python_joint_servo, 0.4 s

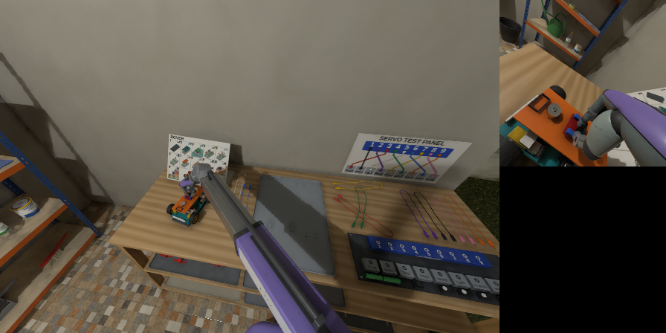R joints -41 84 287 25 -56 -44, 633 616 916, 0 0 -100, 23 97 0, 0, tips 15 34 121, 17 56 121, 7 35 82, -8 30 74, -17 31 66. Torso joints 691. Base. Camera 37 184 1680, 75 13 -65, 17 -99 0
arm.servo_j([-0.721, 1.473, 0.287, 0.436, -0.972, -0.773])
arm.gripper.move(0.000)
arm.move_thumb(0.015, 0.034, 0.121)
arm.move_index(0.017, 0.056, 0.121)
arm.move_middle(0.007, 0.035, 0.082)
arm.move_ring(-0.008, 0.030, 0.074)
arm.move_little(-0.017, 0.031, 0.066)
torso.move(0.691)
base.move(0.000, 0.000, 0.000)

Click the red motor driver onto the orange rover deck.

arm.servo_j([-0.722, 1.473, 0.287, 0.440, -0.968, -0.776])
arm.move_thumb(0.015, 0.034, 0.122)
arm.move_index(0.017, 0.059, 0.122)
arm.move_middle(0.007, 0.035, 0.084)
arm.move_ring(-0.008, 0.030, 0.075)
arm.move_little(-0.018, 0.032, 0.069)
